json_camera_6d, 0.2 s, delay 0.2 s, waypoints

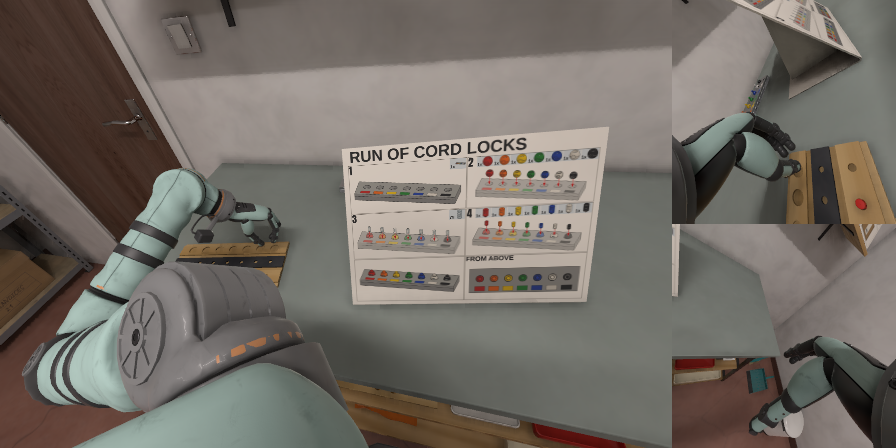R 435 191 68, 12 73 67, 88 -39 27, 81, tips 13 -10 103, 18 89 104, 3 90 105. L -155 35 647, 13 72 68, -87 42 -27, 12, tips 12 -27 105, 20 -51 105, 5 -52 105. Base. Head 62 39. Camera 517, -13 -72 -68
{"right": {"position": [0.435, 0.191, 0.068], "rotation": [-0.460, -0.561, 0.688, 0.880, -0.394, 0.268], "gripper": 0.081, "thumb": [0.013, -0.010, 0.103], "index": [0.018, 0.089, 0.104], "middle": [0.003, 0.090, 0.105]}, "left": {"position": [-0.155, 0.035, 0.647], "rotation": [0.478, 0.558, -0.678, -0.868, 0.417, -0.270], "gripper": 0.012, "thumb": [0.012, -0.027, 0.105], "index": [0.020, -0.051, 0.105], "middle": [0.005, -0.052, 0.105]}, "base": [0.000, 0.000, 0.000], "head": [1.091, 0.688]}

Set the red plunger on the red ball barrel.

{"right": {"position": [0.435, 0.190, 0.068], "rotation": [-0.462, -0.563, 0.685, 0.878, -0.399, 0.264], "gripper": 0.081, "thumb": [0.013, -0.010, 0.103], "index": [0.018, 0.089, 0.104], "middle": [0.003, 0.090, 0.105]}, "left": {"position": [-0.197, 0.088, 0.629], "rotation": [0.527, 0.526, -0.667, -0.839, 0.445, -0.312], "gripper": 0.013, "thumb": [0.013, -0.026, 0.105], "index": [0.020, -0.051, 0.105], "middle": [0.005, -0.052, 0.105]}, "base": [0.000, -0.001, 0.001], "head": [1.089, 0.687]}
